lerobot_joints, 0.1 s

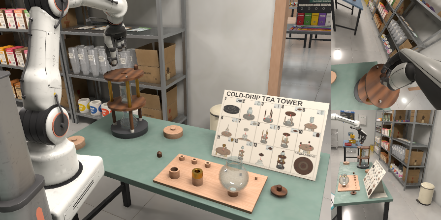R joints 5 13 89 11 58 -63, 689 36 386, 0 -2 -100, 86 51 -1, 10, tips 21 50 176, 33 83 178, 9 79 178, -15 61 80, -31 59 72. Torso joints 474. Camera -640 -561 731, 89 24 -39, 23 -97 -5
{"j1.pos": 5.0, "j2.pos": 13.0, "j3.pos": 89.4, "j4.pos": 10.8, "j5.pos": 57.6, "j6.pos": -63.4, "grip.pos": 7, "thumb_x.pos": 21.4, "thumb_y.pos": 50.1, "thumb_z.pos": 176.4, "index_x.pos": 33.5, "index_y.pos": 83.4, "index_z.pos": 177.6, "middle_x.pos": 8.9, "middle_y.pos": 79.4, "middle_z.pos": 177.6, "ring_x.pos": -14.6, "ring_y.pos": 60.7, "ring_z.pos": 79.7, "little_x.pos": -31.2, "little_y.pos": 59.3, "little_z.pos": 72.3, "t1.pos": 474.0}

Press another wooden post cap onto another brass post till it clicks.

{"j1.pos": 1.4, "j2.pos": 16.6, "j3.pos": 86.9, "j4.pos": 11.7, "j5.pos": 54.6, "j6.pos": -60.6, "grip.pos": 0, "thumb_x.pos": 22.6, "thumb_y.pos": 67.0, "thumb_z.pos": 171.2, "index_x.pos": 31.4, "index_y.pos": 73.4, "index_z.pos": 174.0, "middle_x.pos": 8.7, "middle_y.pos": 73.0, "middle_z.pos": 174.8, "ring_x.pos": -14.9, "ring_y.pos": 61.1, "ring_z.pos": 79.5, "little_x.pos": -30.4, "little_y.pos": 59.0, "little_z.pos": 71.9, "t1.pos": 474.0}
